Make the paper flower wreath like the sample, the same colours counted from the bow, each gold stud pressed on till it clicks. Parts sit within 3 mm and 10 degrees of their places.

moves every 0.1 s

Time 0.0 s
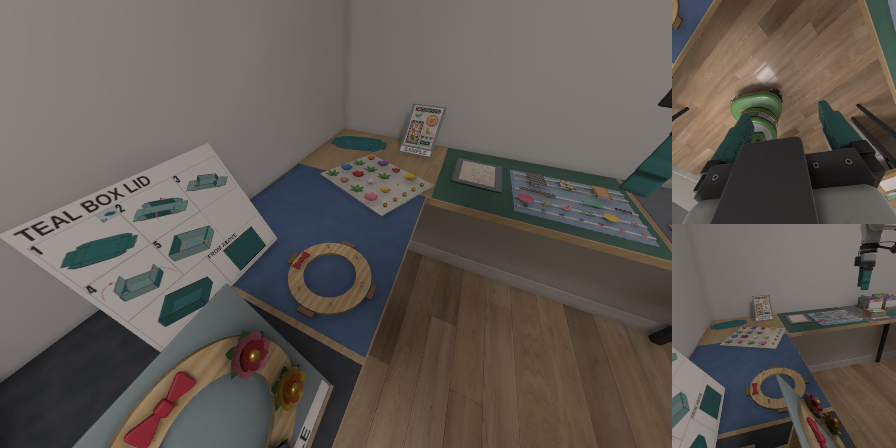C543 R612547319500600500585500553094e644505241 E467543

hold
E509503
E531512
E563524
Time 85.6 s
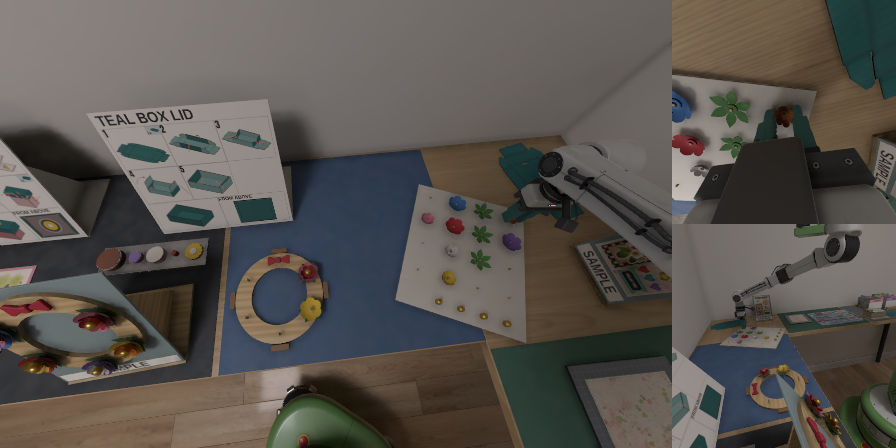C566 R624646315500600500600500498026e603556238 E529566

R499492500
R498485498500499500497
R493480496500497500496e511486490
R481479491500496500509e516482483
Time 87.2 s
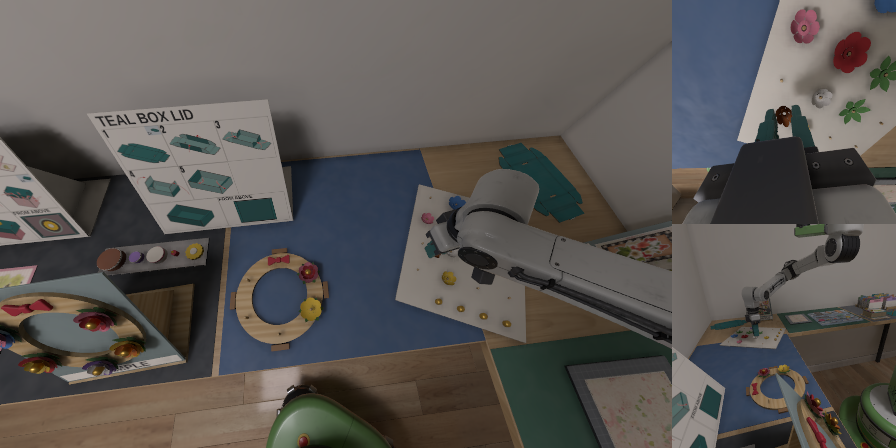C566 R559634288500600501596500528023e612551224 E529566

R448500477499494501500e490510514
R448500478500494500500e487511518
R448500478500494500500e484513520
R448500477500494500500e482513522
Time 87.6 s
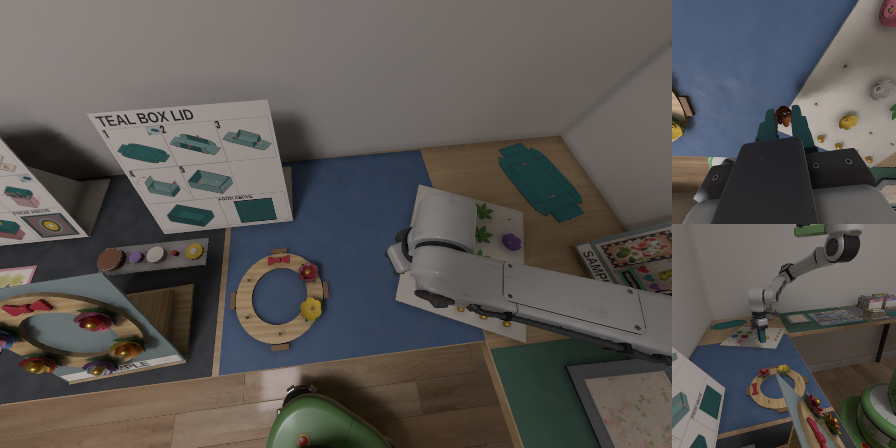C566 R536634279500600500593500536023e607556231 E529566

R448500477500494500500
R448500477500494500500
R448499478499493501500
R448500477499494501500
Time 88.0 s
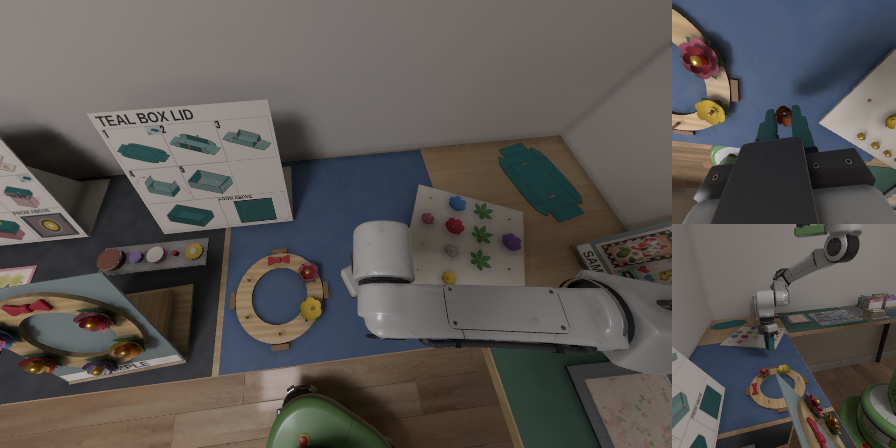C566 R514634269500600500589500545023e597563242 E529566

R449501478500494500500e464516528
R451502479500494500500e461514527
R455502480500494500500
R463503484500494500500
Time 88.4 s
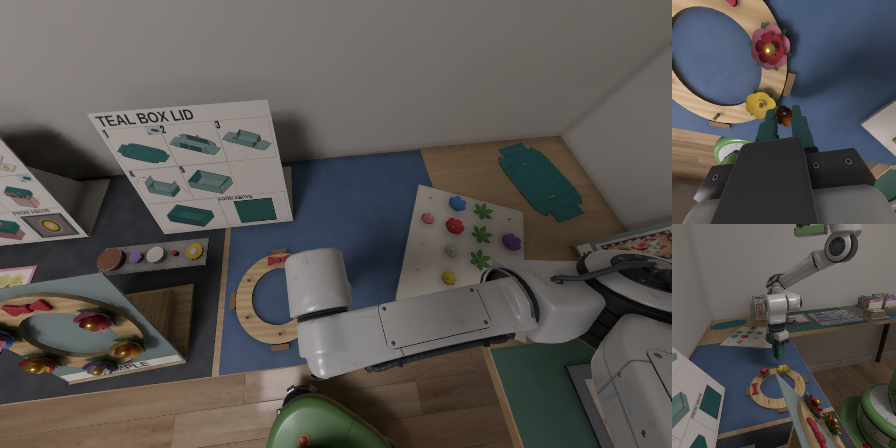C566 R494635261500600500585500552023e581569253 E529566

R471505487500494501500
R481507492500495501500
R490509496500496500500
R497507499
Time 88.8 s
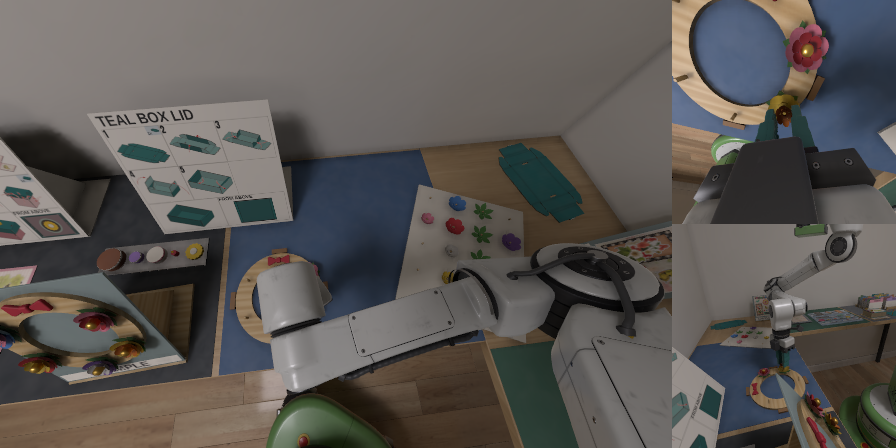C566 R487639258500600500581500558023e572573257 E529566

R499504499
R500502500
hold
hold
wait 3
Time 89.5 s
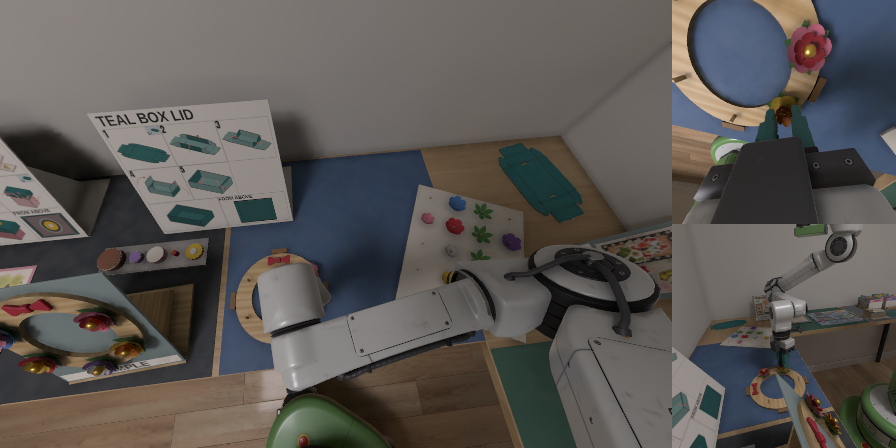C566 R487639258500600500581500558023e572574257 E529566

hold
R500500500
R500501500
R500502500
R500503500
R500503500
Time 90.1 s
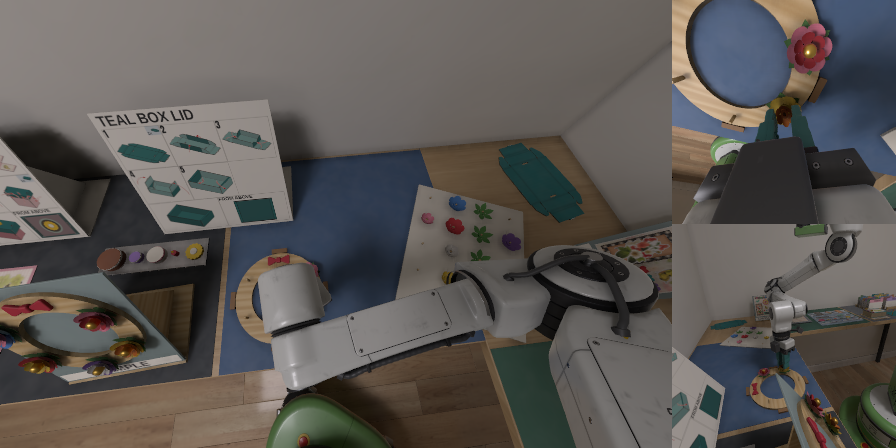C566 R487640258500600500581500558023e572574256 E529566

R500504500
R500506500
R500507500
R500504500500500500497
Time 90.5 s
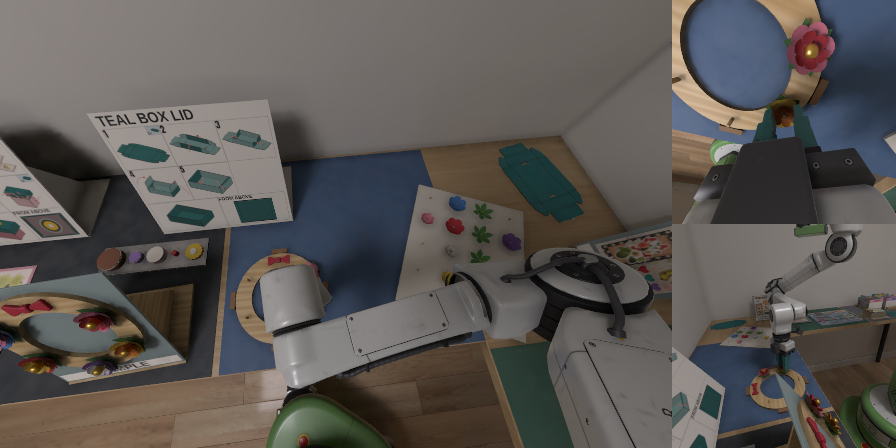C566 R487642258500600500582500558028e572575256 E529566

R500502500
hold
R500500500500500500497
hold
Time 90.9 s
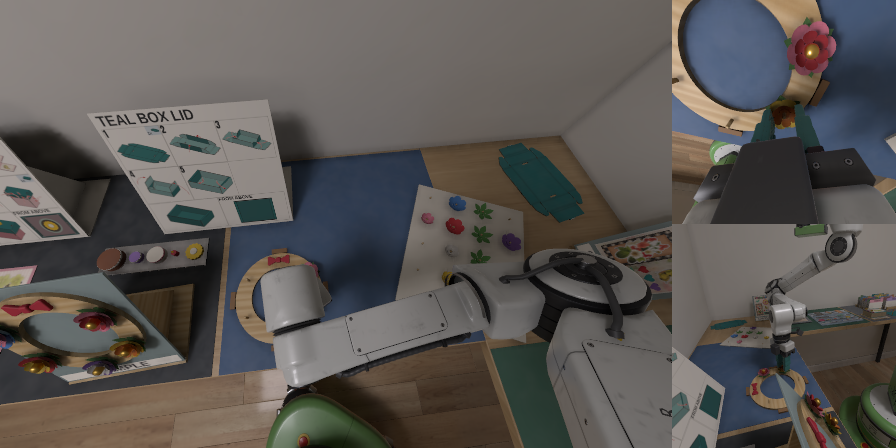C566 R487643258500600500581500558031e572575256 E529566

hold
R500500500500500500509
hold
hold
hold
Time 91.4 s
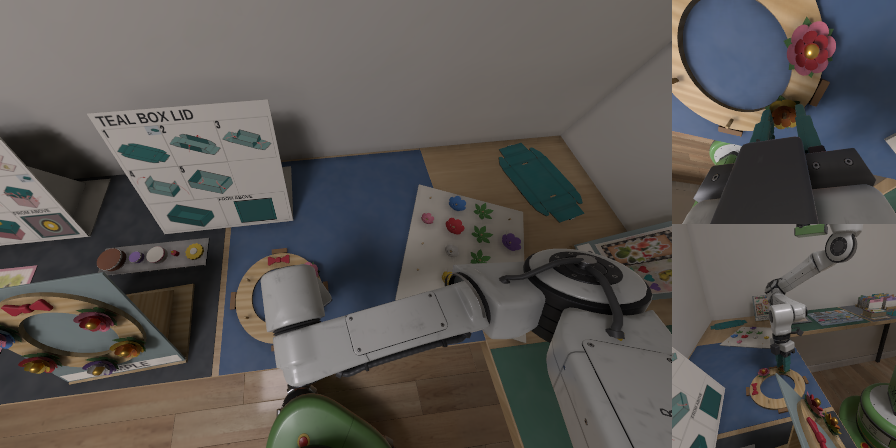C566 R487643258500600500582500558033e572575256 E529566

R500500499501500500510
R500500499501500500509
hold
hold
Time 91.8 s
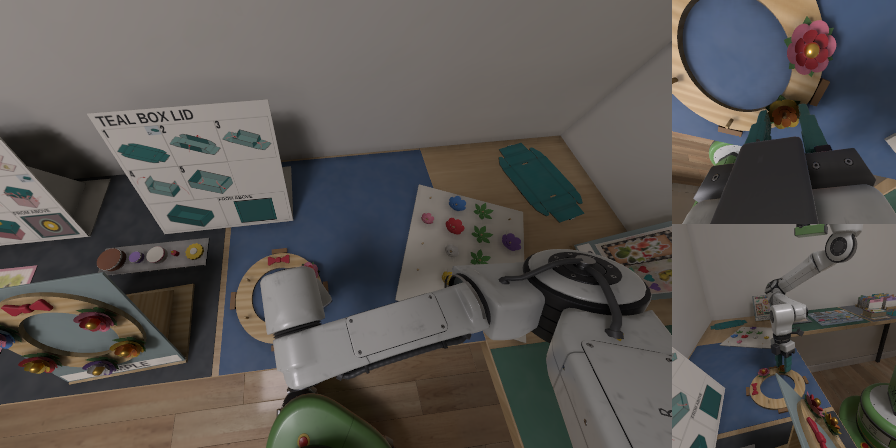C566 R487643258500600500582500558042e572575256 E529566

hold
hold
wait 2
R502493501500501500497
R505487501500502500500
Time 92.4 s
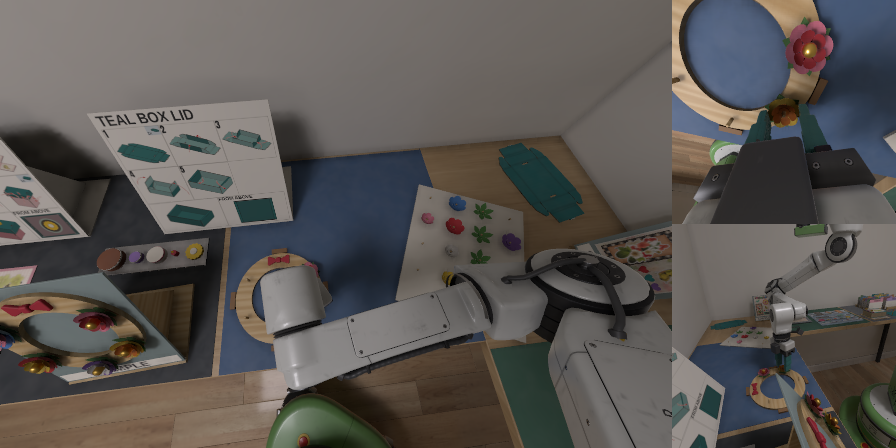C566 R487641258500600500582500557042e572575256 E529566

R515486503500503500500e516489497
R526489505500505500500e526487491
R537493507499506500500e535486484
R543496508499505500497e539486478
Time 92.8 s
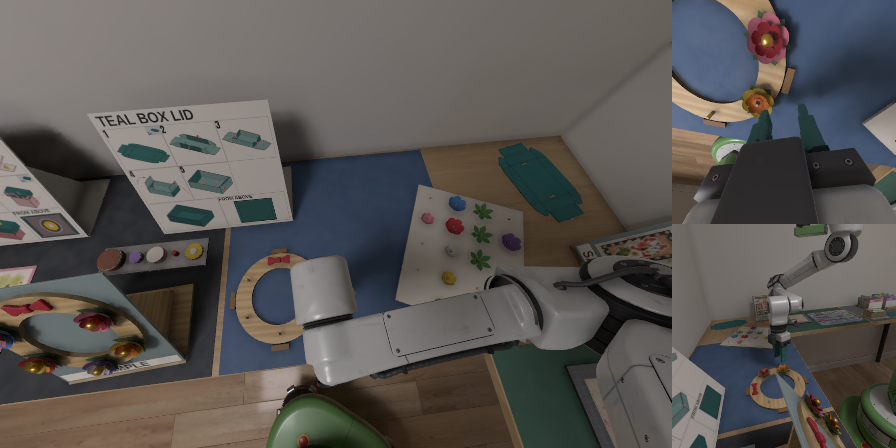C566 R500637261500600500586500551036e582570252 E529566

R547498507500505500500e541484473
R549499507500505500497
R550499507500505500500
R551500506500505500497
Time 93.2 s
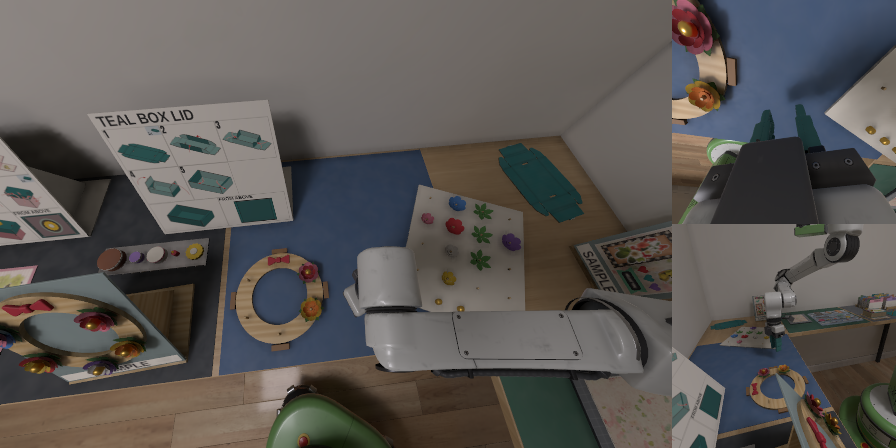C566 R521637263499600500589500545030e599563239 E529566

R551500503500506499500
R551500501500506499497e529480465
R550499499500505500500
R550500498500505500497
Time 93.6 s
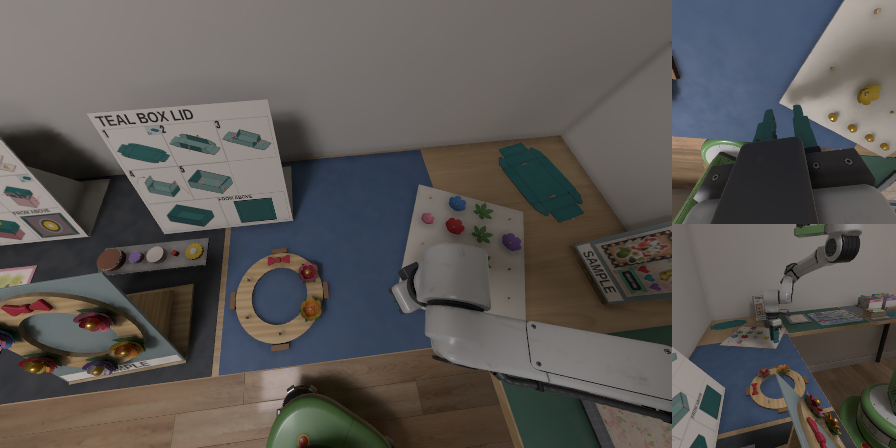C566 R542636263500600500593500538024e612555223 E529566

R547501497500505500500
R544502497500505500497
R536504497500505500500
R528506498500505499500e507493481
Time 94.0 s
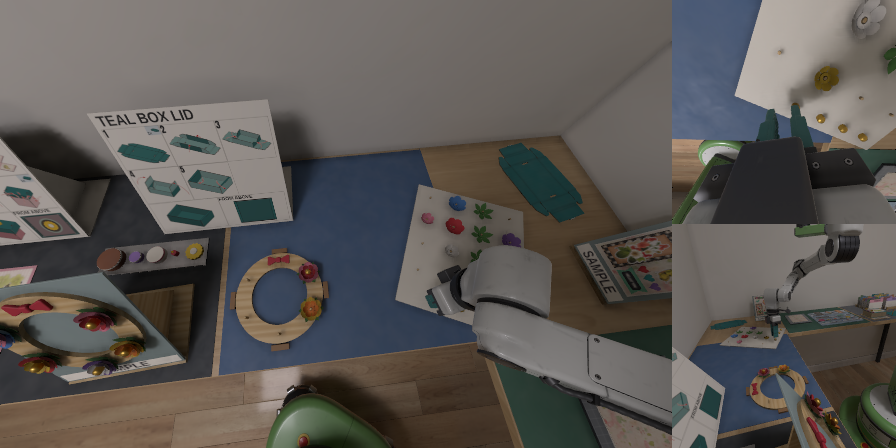C566 R559638262499600500595501531021e618550208 E529566

R518508498500504499500e503497490
R509508499500503500500
R503506500500502500500
R500503500
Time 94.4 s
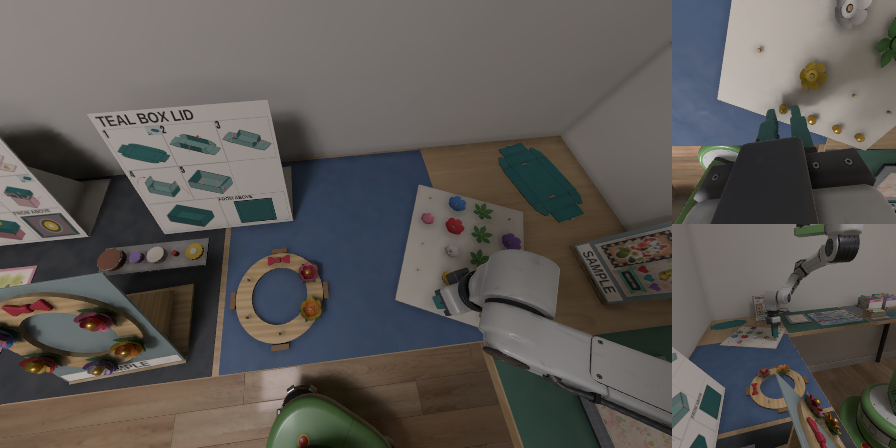C566 R563641261500600500596500527021e619550205 E529566

hold
R500501500
R500500500
hold
hold
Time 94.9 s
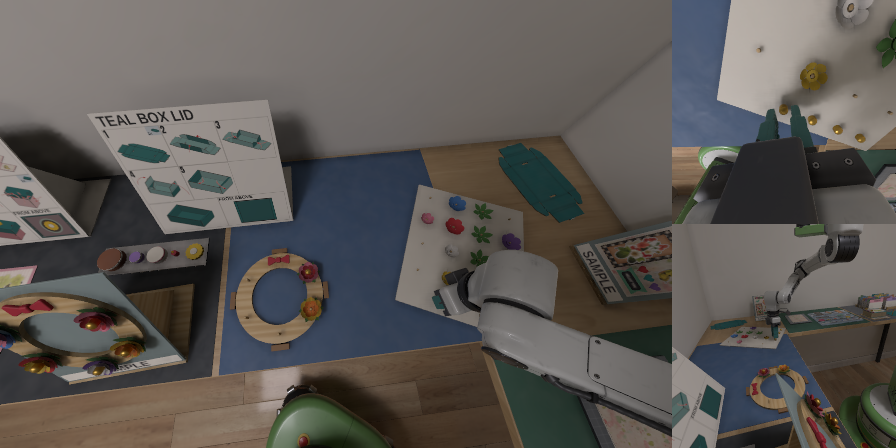C566 R563641261500600500596500527021e619550205 E529566

hold
hold
R500506500
R499511500
R499510500
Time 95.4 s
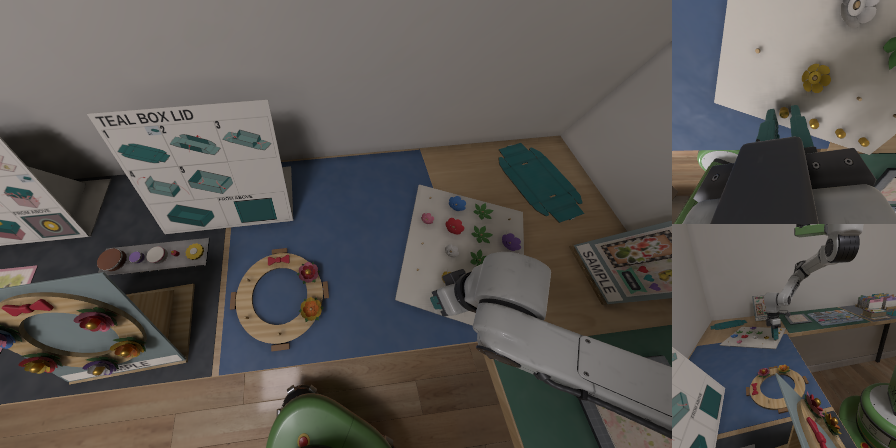C566 R563644261500600500596500527021e618552205 E529566

R500506500
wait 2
R500499500500500500479
hold
R500500500
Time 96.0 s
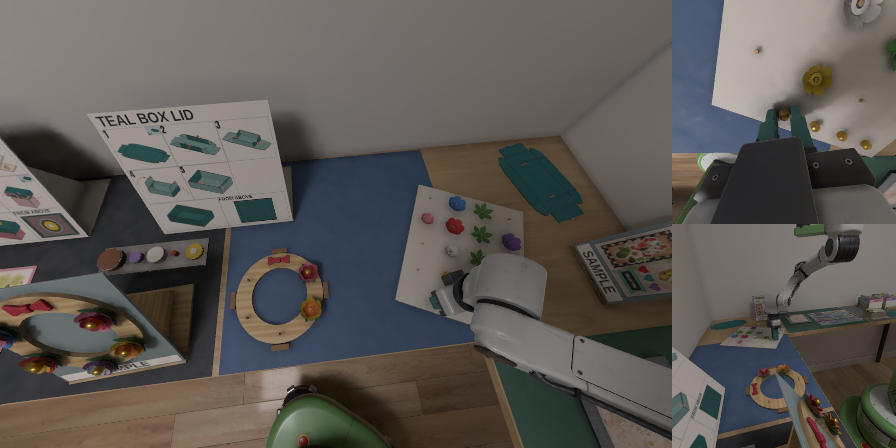C566 R563645261500600500596500527021e618553205 E529566

hold
hold
hold
hold
hold
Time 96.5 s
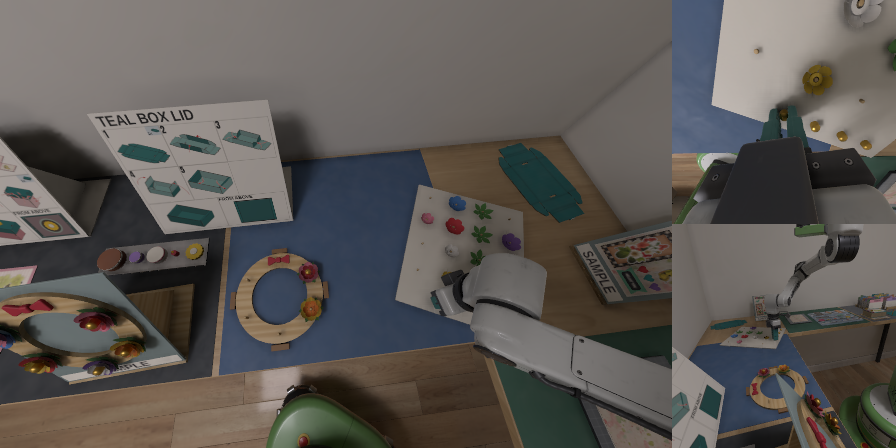C566 R563645261500600500596500527013e618553205 E529566

R500492500
R499485500
R491479500
R482478501
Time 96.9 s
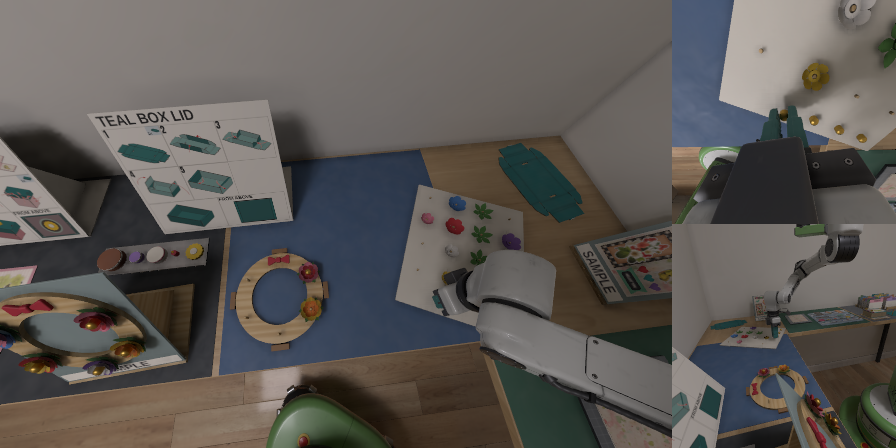C566 R561640261500600500596500527013e619550205 E529566

R468482503
R457488504e488509533
R450494504e483515539
R448498503e478520540
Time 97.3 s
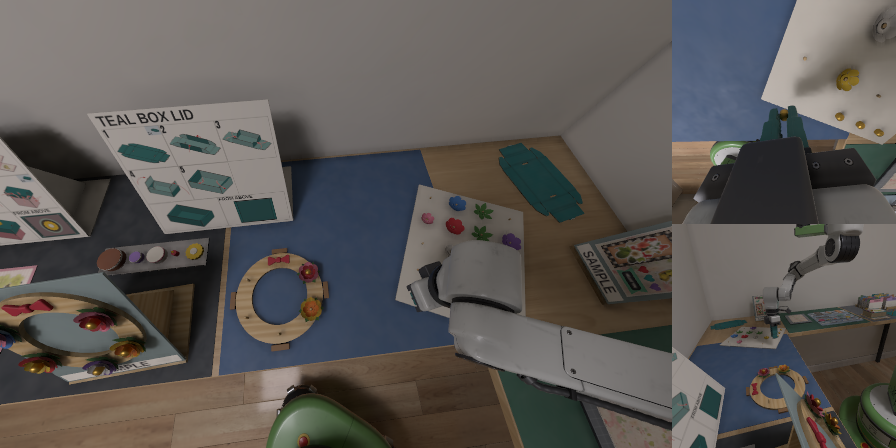C566 R545634263500600500596500527013e614553218 E529566

R447500501e473523540
R446500499e471522539
R447500497
R447499495
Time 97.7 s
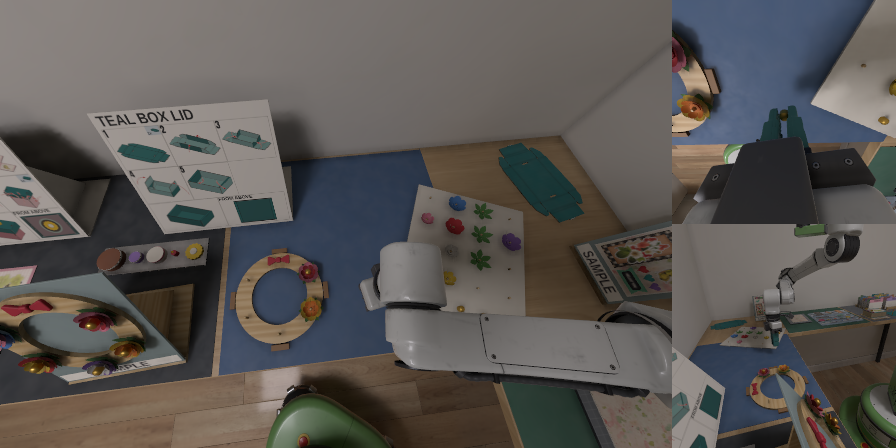C566 R522634263500600500596500527013e602563235 E529566

R447500493
R448500492
R451501492e459517528
R455502492
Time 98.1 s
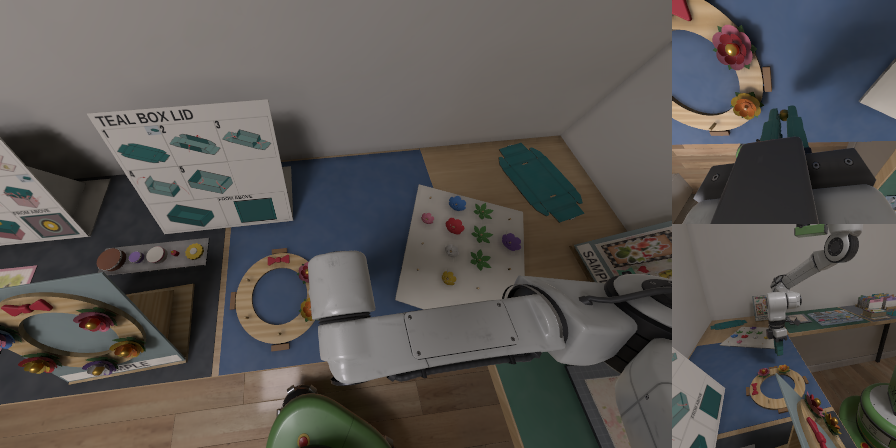C566 R500635261500600500596500527013e585572248 E529566

R463504493
R471506494
R482508497
R491509498
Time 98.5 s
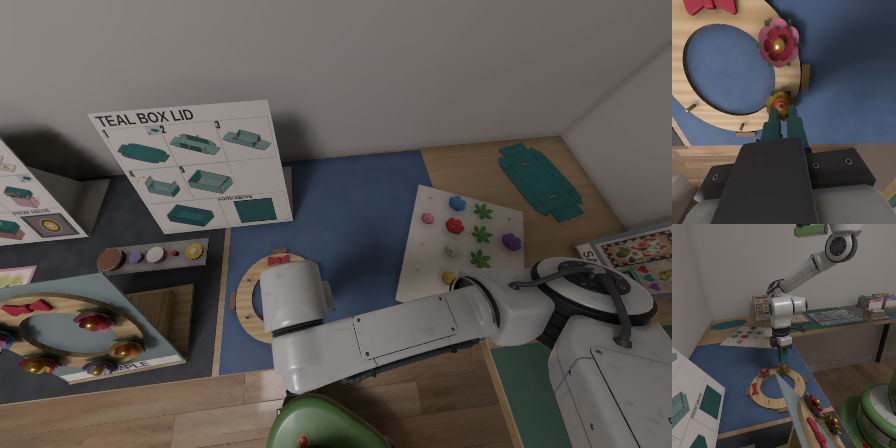C566 R488637258500600500596500527013e573577253 E529566

R498507499
R500504500
hold
R500500500
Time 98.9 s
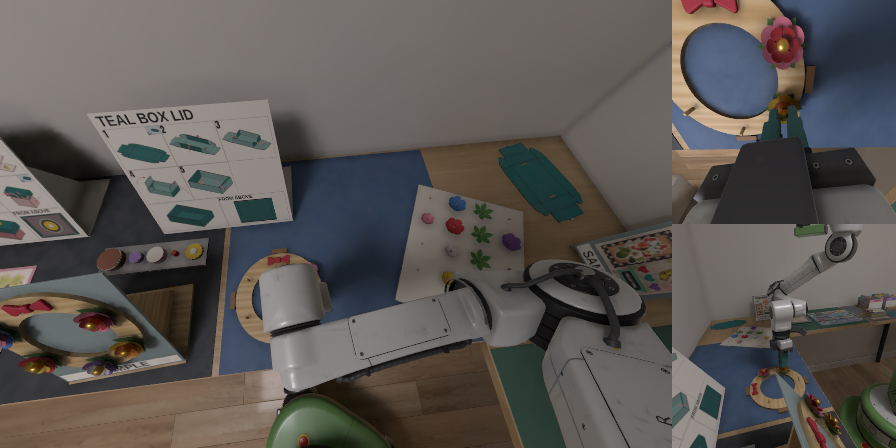C566 R487639258500600500596500527013e573578253 E529566

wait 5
R500503500
R500506500
R499506500
R500504500
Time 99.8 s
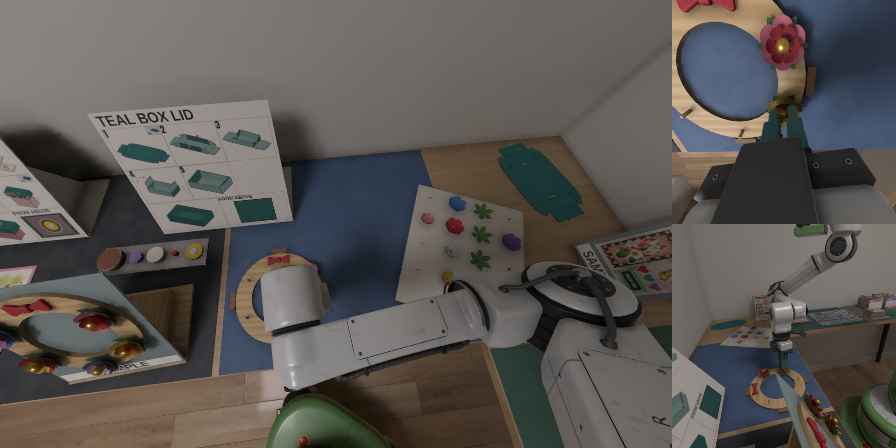C566 R487641258500600500596500527013e572579253 E529566

R500505500
R500505500
R500507499
R500507500
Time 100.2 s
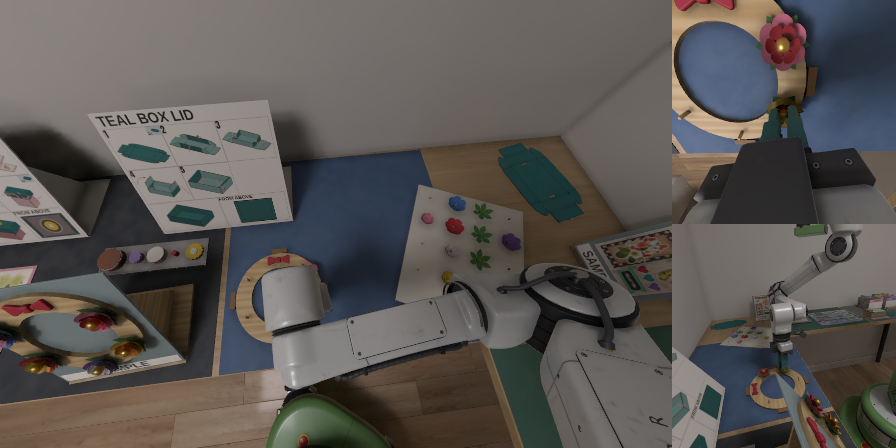C566 R487642258500600500596500527013e572580252 E529566

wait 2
R500504500
R500500500
R500498500e500496503
R500497500
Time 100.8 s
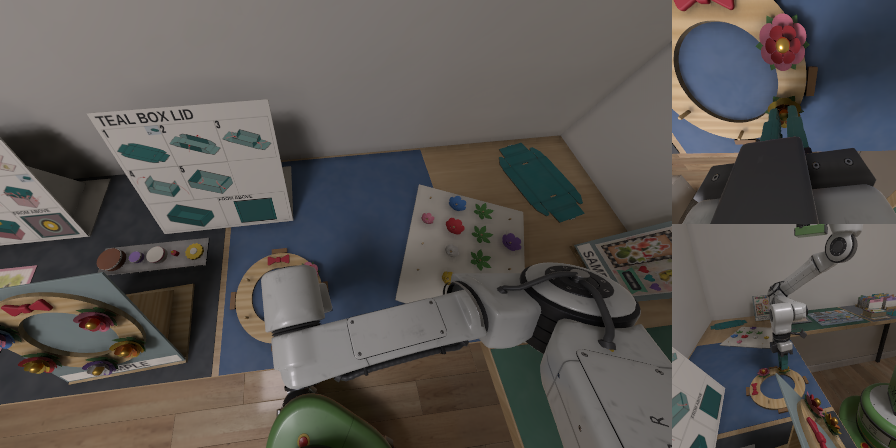C566 R487642258500600500596500527013e572579253 E529566

hold
hold
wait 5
R500500499
R500501499500500500510
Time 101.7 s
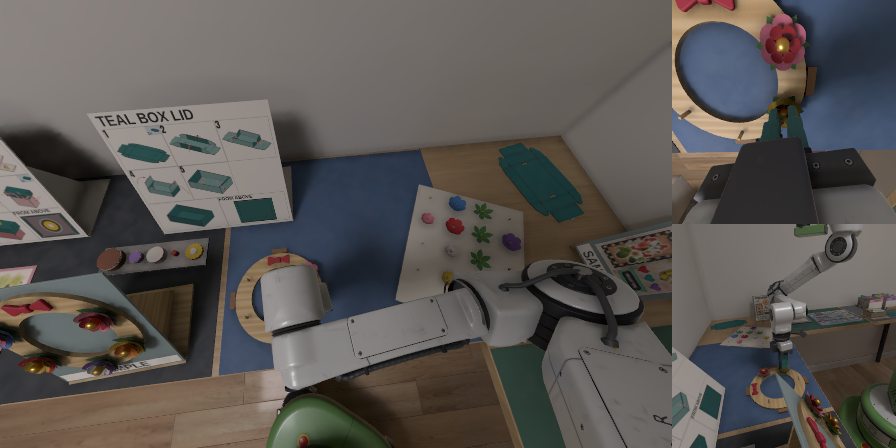C566 R487641258500600500596500527013e572578253 E529566

R500501500500500500508
hold
hold
hold
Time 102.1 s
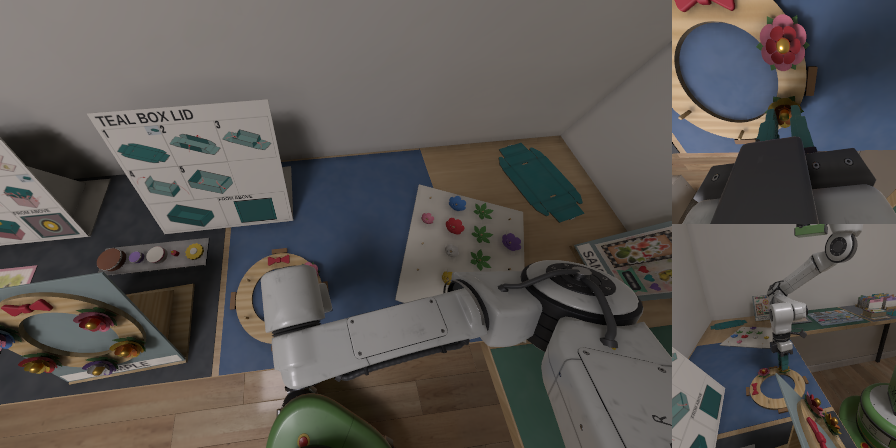C566 R487642258500600500596500527021e572579253 E529566

hold
R502494500500500500540
R506488501500500500540
R518488505500500500540
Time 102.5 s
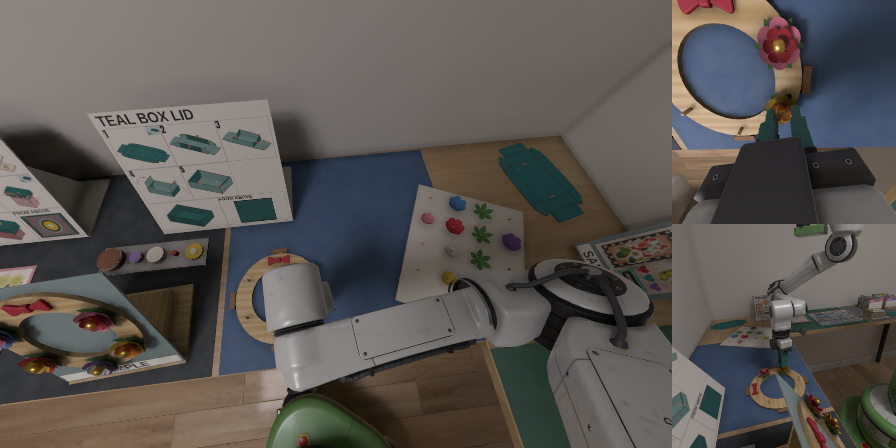C566 R489639259500600500596500527026e574577253 E529566

R530492508500500500540
R541494511500501500537
R548496513
R553498515e543476475
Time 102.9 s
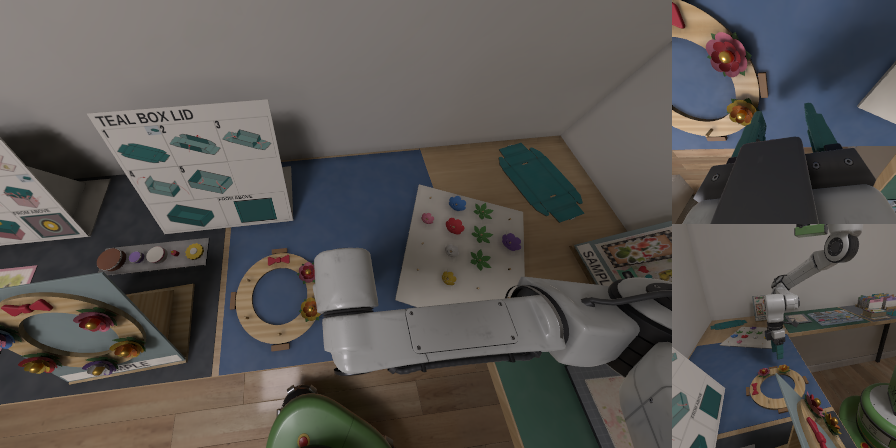C566 R507636263500600500597500526062e588571246 E529566

R555500515
R555500515
R555499515
R555499515
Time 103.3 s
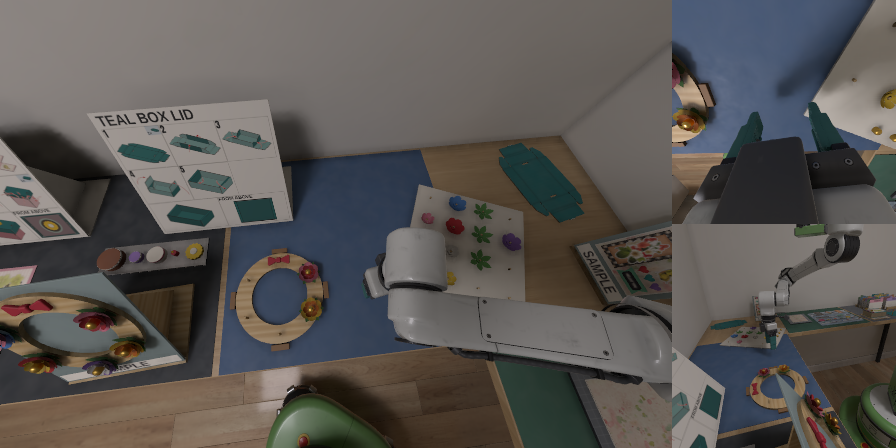C566 R531636269500600500597500526067e604561233 E529566

R555500515e525477472
R554500515e521478474
R554499515500501500500e518478476
R555499515
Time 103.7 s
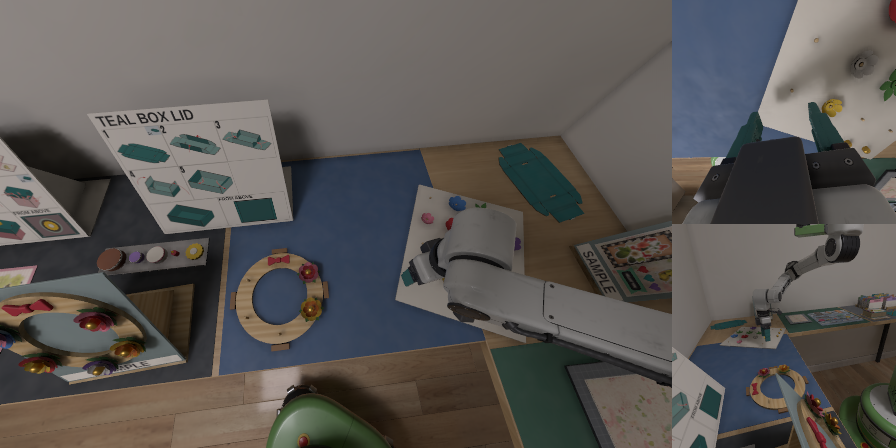C566 R554636276500600500597500525067e613552221 E529566

R555500515
R554500515
R554500515
R552501514
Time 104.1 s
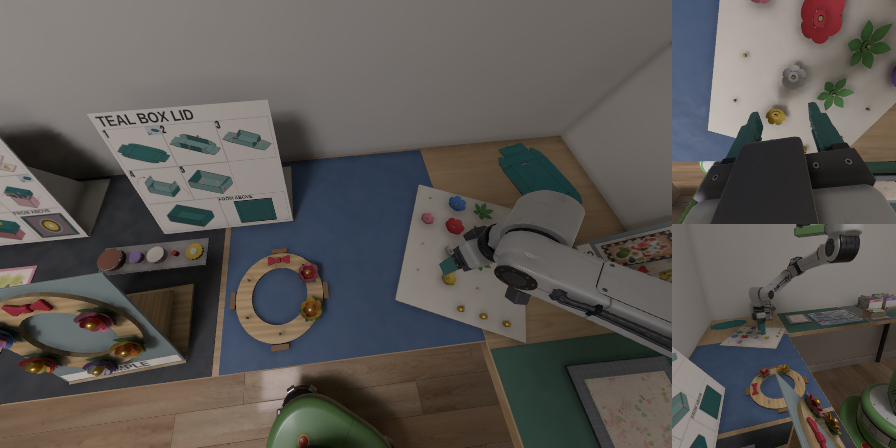C566 R577637282500600500597501525067e617546213 E529566

R548503513e504490493
R539505511
R531506508
R520507505
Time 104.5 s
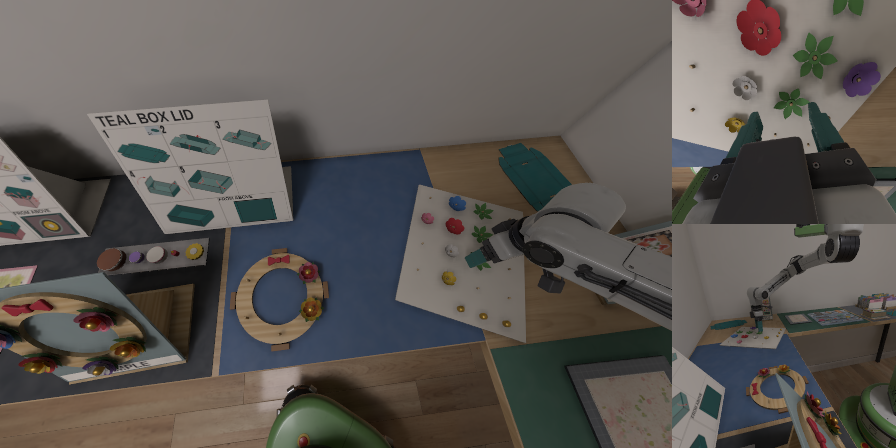C566 R593639286500600500597501525067e618544212 E529566

R511508503
R504507501
R501504500
R500502500
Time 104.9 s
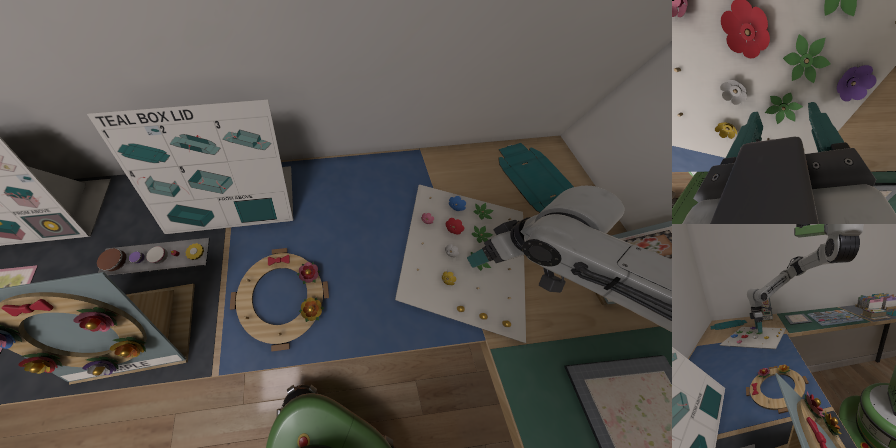C566 R595641286500600500597500525067e618546212 E529566

R499501500500501500500
hold
R500499500
hold
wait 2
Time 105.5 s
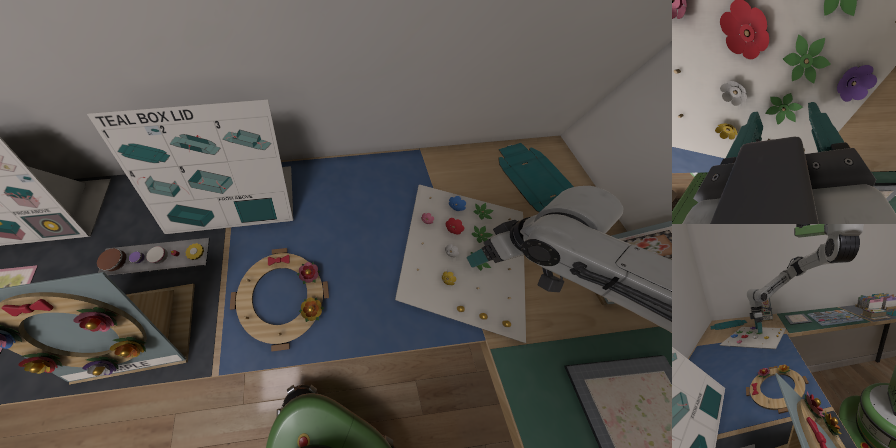C566 R595642286500600500597500525067e618546212 E529566

R500507500
R500513500
R500513500
R500507500
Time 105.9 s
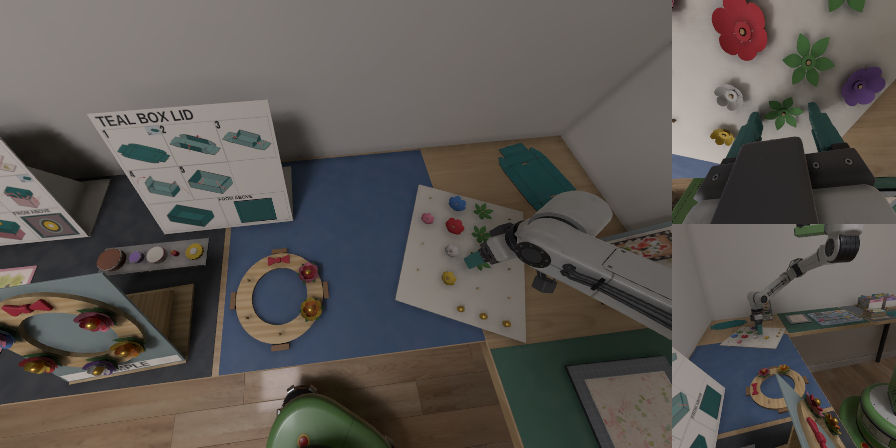C566 R595646286500600500597500525067e617549212 E529566

hold
hold
R500500500500500500497
R500500500500500500496
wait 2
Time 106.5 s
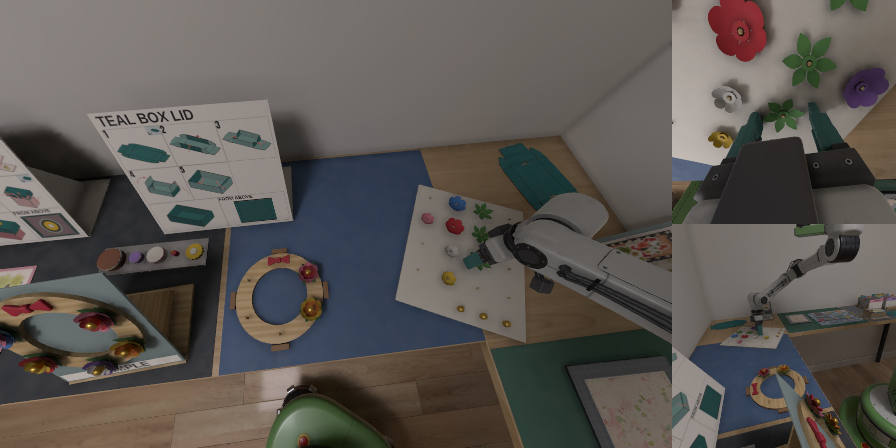C566 R595647286500600500597500525064e617550212 E529566

hold
R500499500500500500497
hold
R500499500500500500497
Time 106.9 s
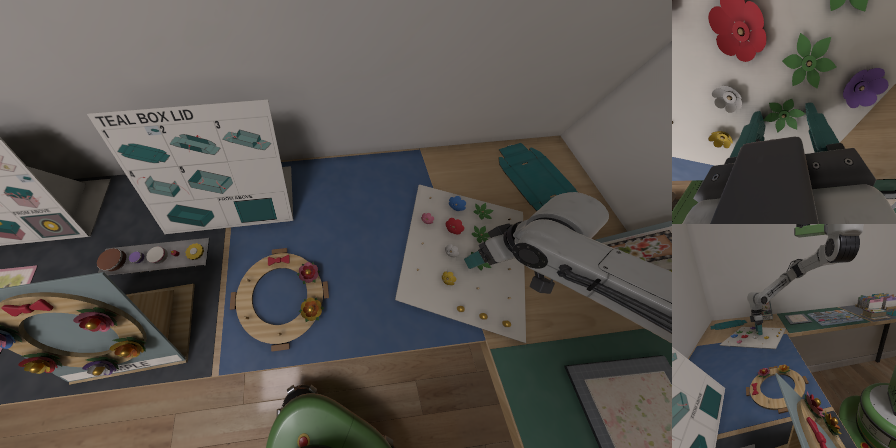C566 R595646286500600500597500525059e617550212 E529566

hold
hold
hold
hold
R500497500
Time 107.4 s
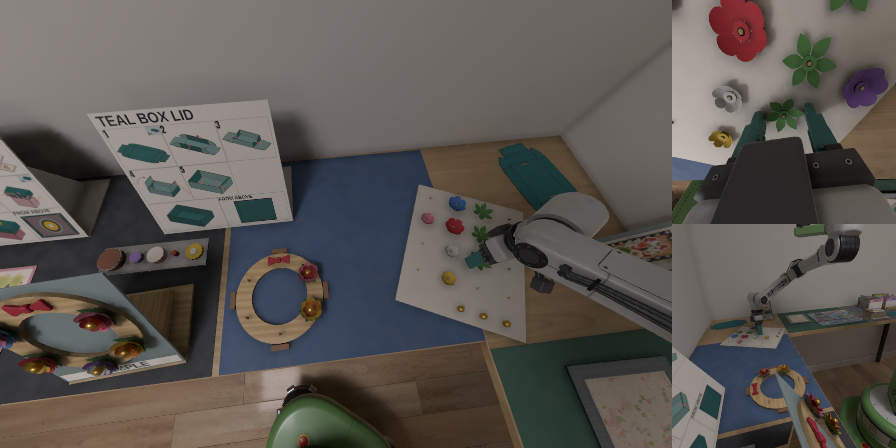C566 R595646286500600500597500525057e617550212 E529566

R499493500
R498485499e503488499
R495479498
R484476495500501500500
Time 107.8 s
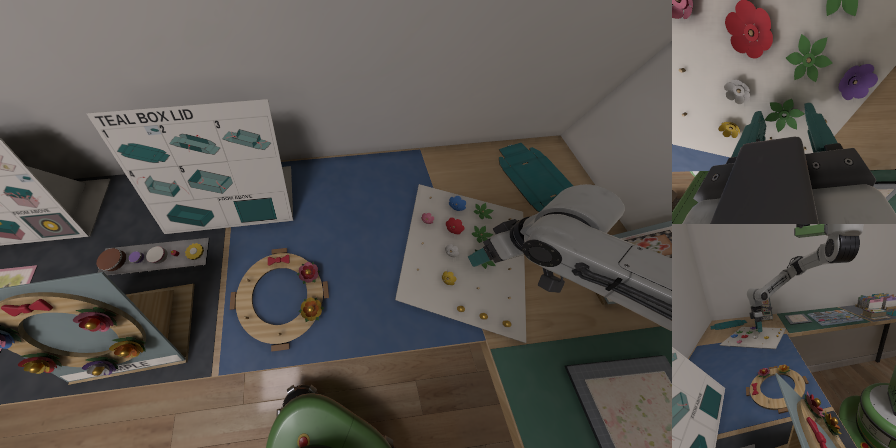C566 R593639286500600500597500524057e618545212 E529566

R472477491
R460481488500501500500
R452488485500502500500e498499506
R448494484500502500500e496504510
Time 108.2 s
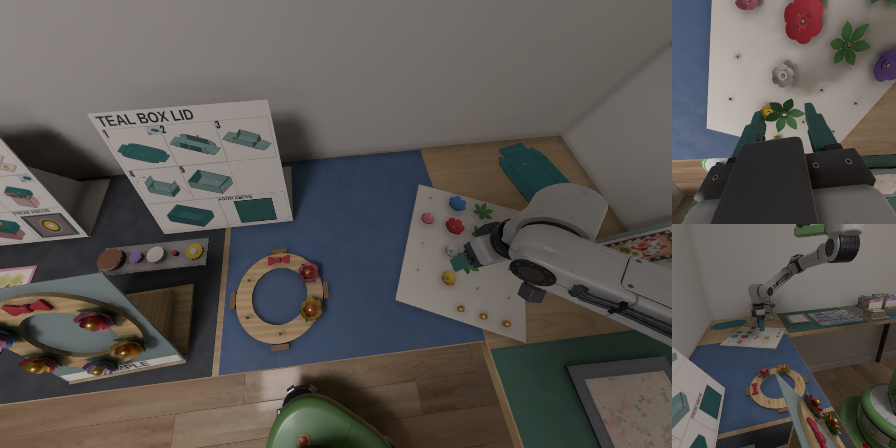C566 R576633281500600500598500522057e618543212 E529566

R448497484e494509513
R447499484500501500500e492514516
R447500484500502500500e490515519
R447501484
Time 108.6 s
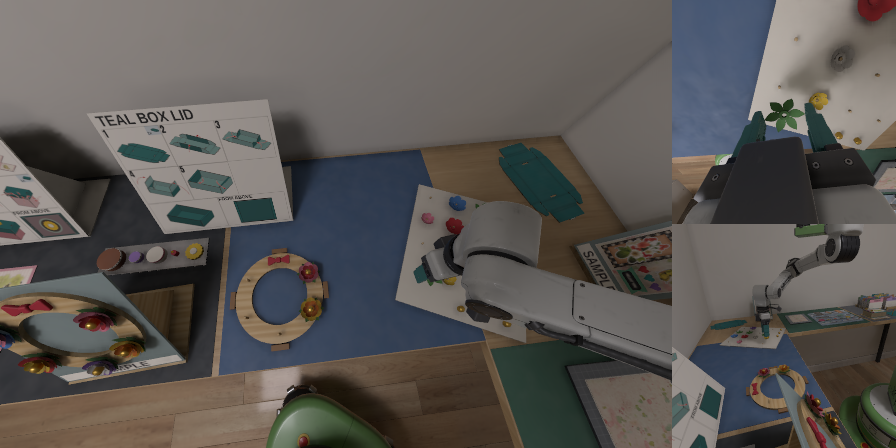C566 R553632274501600500598499520057e615548219 E529566

R448500484500501500500
R448500484500501501500
R448500484499502501500
R447500484
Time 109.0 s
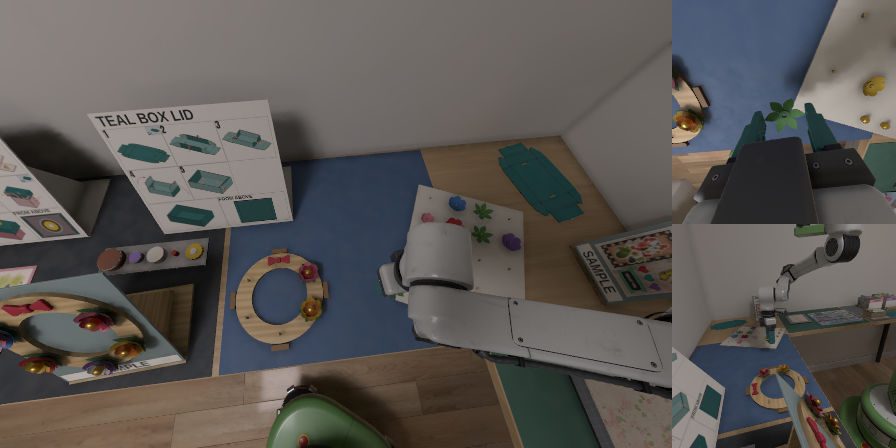C566 R531632268500600500598500518057e608557229 E529566

R447500484500501500500e471520532
R448499483500501500500e468520532
R449500482500502500500e464522530
R449500482e461523528
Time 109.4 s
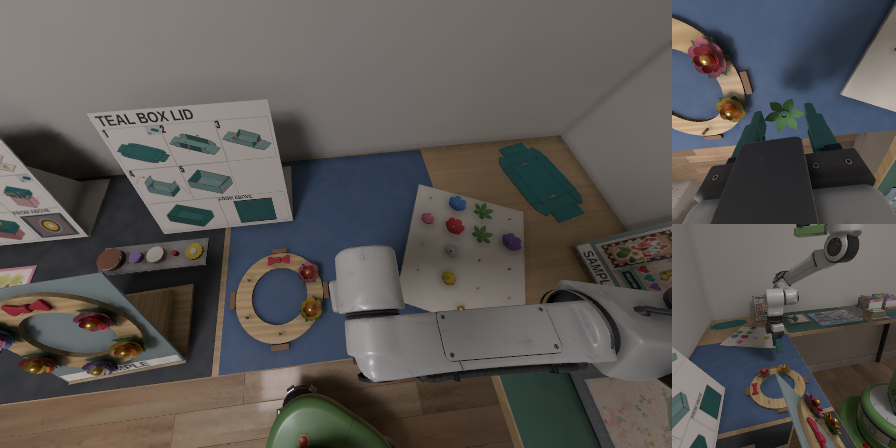C566 R508632261500600500599500515057e594566243 E529566

R449499481500501501500e456522526
R449500480500501501500e454522524
R450500480500502500500e451521522
R452500480e451519518
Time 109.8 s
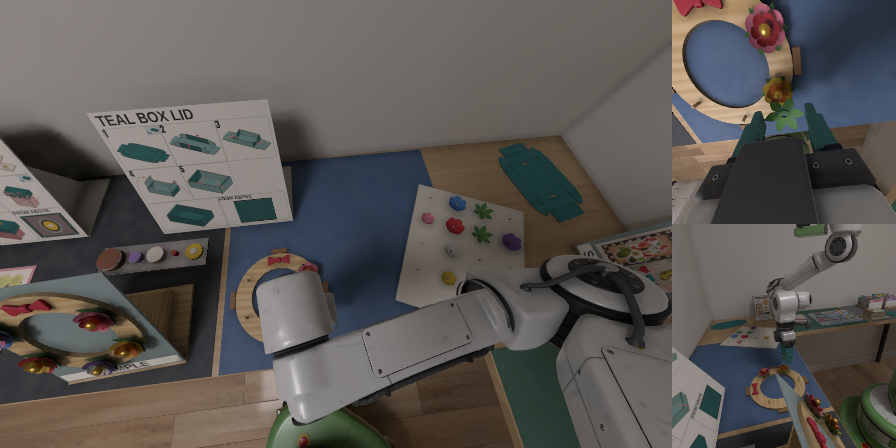C566 R487632253500600500599500513057e575575254 E529566

R456499480500501500500e454517514
R464500484500501501500e461513509
R472500487500501501500
R480499491
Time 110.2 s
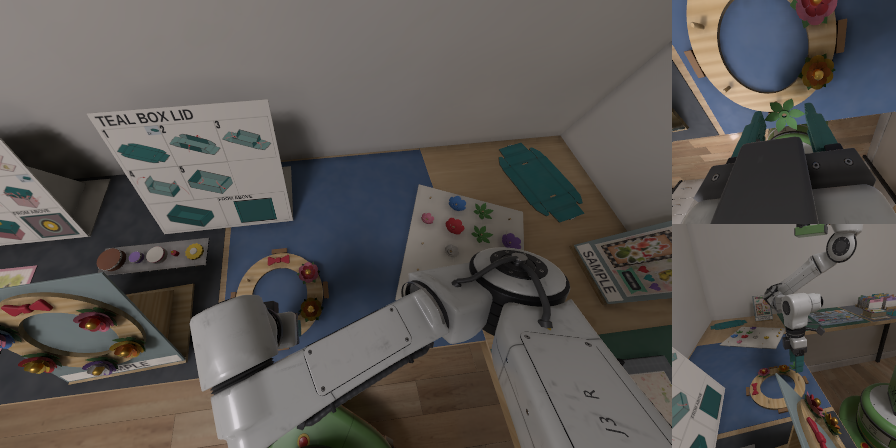C566 R472632246500600500599500512057e558581258 E529566

R486500494500501500500
R493501497
R497502499
hold
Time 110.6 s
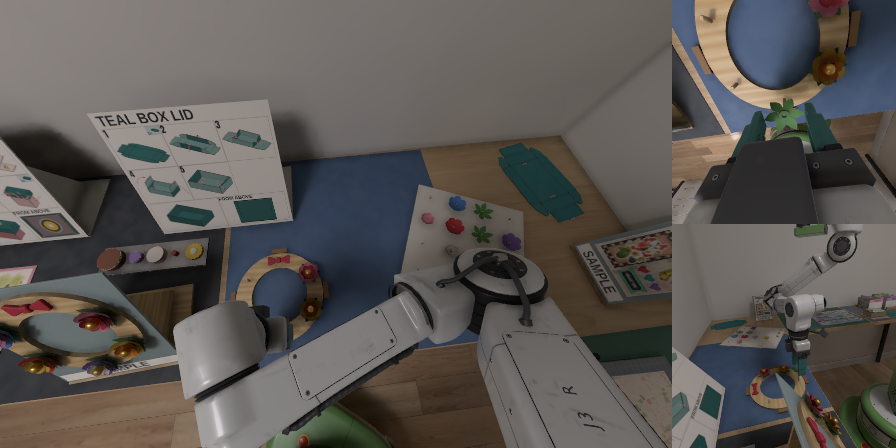C566 R470633246500600500599500511057e554583259 E529566

R500500500
hold
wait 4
R500505500
R500511500
